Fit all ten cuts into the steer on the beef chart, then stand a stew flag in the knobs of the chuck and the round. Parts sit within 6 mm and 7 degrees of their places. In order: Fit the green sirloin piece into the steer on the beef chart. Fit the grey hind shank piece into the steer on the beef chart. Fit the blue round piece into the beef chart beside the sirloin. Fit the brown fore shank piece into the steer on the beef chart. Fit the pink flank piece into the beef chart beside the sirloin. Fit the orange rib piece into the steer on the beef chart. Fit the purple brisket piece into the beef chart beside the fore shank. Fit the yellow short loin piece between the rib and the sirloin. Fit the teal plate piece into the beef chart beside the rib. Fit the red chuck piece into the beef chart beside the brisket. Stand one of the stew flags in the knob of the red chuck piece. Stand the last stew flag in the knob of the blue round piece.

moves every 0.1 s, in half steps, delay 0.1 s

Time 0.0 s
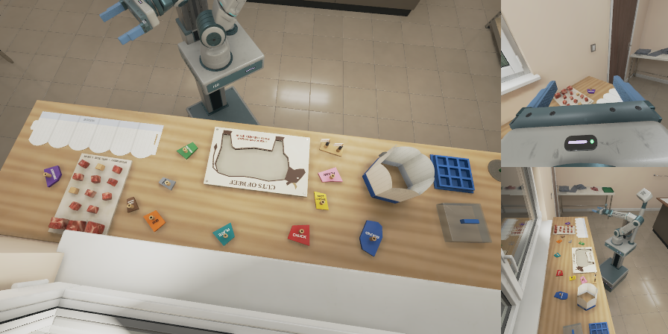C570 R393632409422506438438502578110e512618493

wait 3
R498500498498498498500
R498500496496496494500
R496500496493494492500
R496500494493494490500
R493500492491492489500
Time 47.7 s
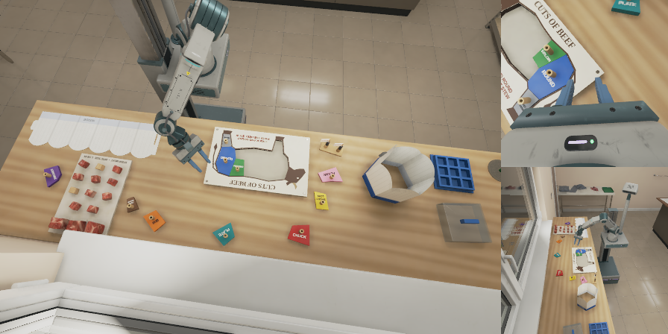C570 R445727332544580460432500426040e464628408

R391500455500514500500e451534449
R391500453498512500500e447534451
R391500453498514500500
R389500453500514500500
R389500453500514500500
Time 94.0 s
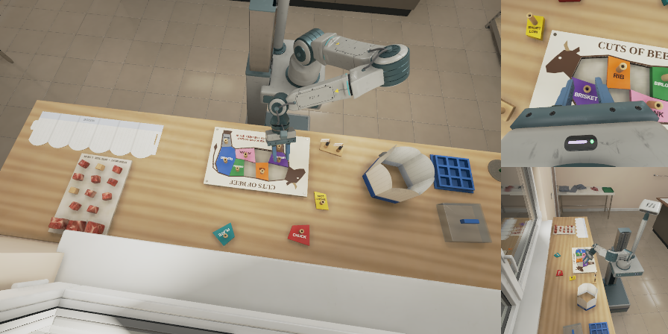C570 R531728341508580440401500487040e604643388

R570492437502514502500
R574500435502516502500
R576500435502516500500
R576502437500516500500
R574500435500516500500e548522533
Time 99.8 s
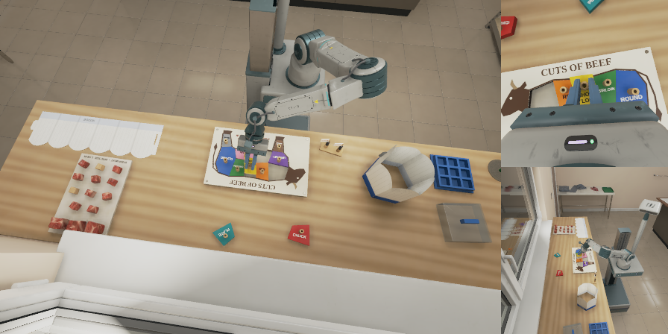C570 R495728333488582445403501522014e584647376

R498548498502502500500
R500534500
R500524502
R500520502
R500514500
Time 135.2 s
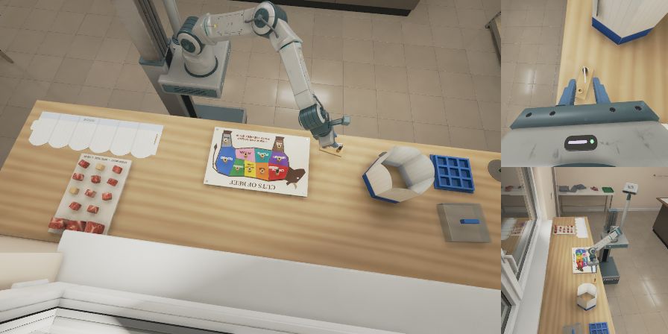C570 R583717359561579501501500400032e512648436

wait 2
R514518499
R528536498
R536550498500498500500
R534544498
R530540498
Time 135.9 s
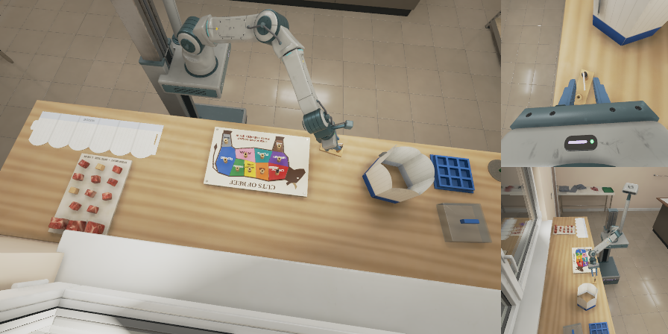C570 R589725359561579501502500400032e515655434

R528534500
R520526501
R512516501
R506508500
hold
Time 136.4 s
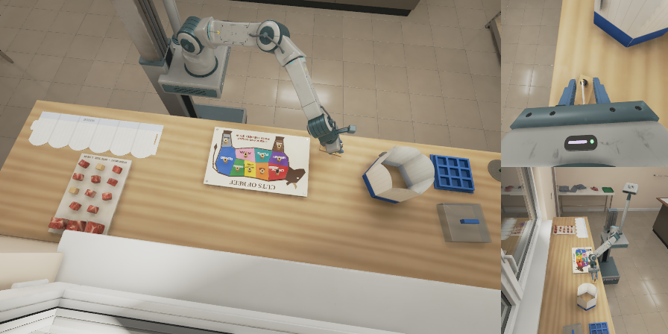C570 R594731359561579501502500400032e516660432

hold
hold
R500500500500500500468
hold
hold
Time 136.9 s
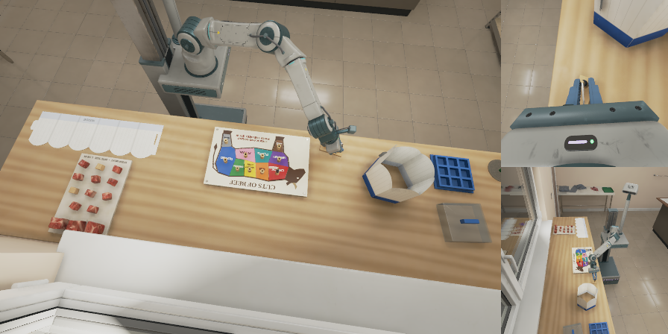C570 R594731359562579501502500400011e516660432

hold
R500494500
R500480500
R500466500
R498458500
R482458499
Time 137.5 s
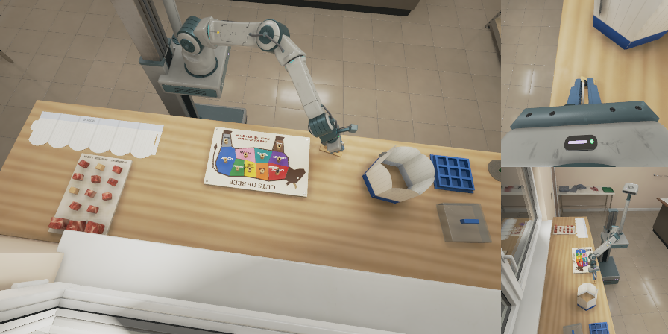C570 R594726359561579501502500400011e516658432

R454456495500502500500e489458517
R421464491
R399478489500504502500
R389494487500504502500
R385500486500504502500
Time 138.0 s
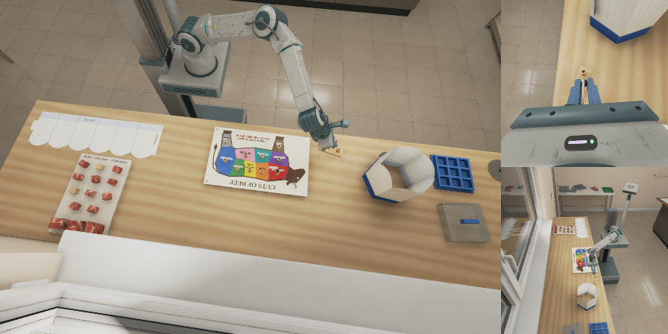C570 R578719357561579500499500400011e511645436

R385500486500504502500
R383500486
R385500486500504502500e471468492
R385500488e473474490
R387500488502504502500
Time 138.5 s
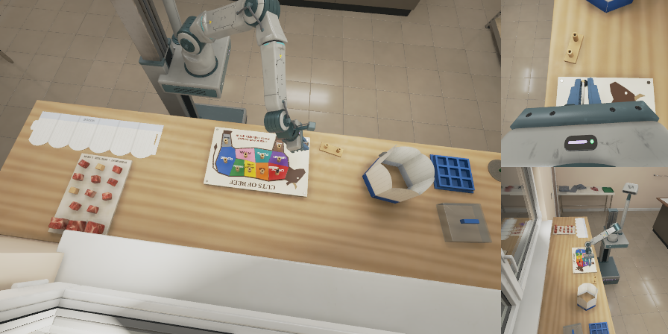C570 R546719353560580497496500400011e503636435

R385498486502504502500
R385500486500504504500
R385500486
R387500488500504502500
R387500488e468490472
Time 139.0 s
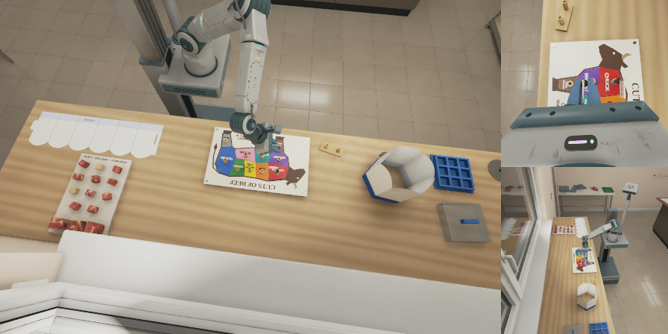C570 R517719350559581495493499400011e494630429

R387500486502504502500e470494470
R387500486500504502500e468496466
R385498486500504502500e464496464
R385498486500504502500
R395500487
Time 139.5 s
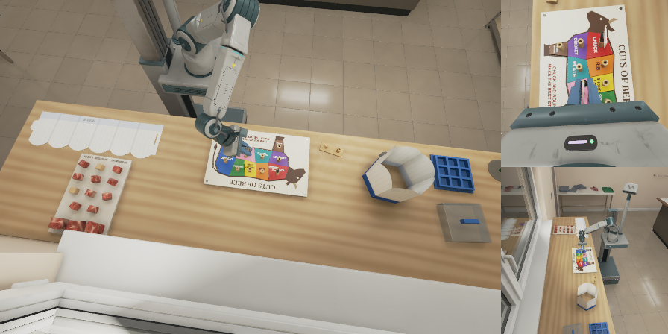C570 R491719347558582493489499401011e486629421

R411502490500504502500
R431506493
R452508495
R472508496
R488504497
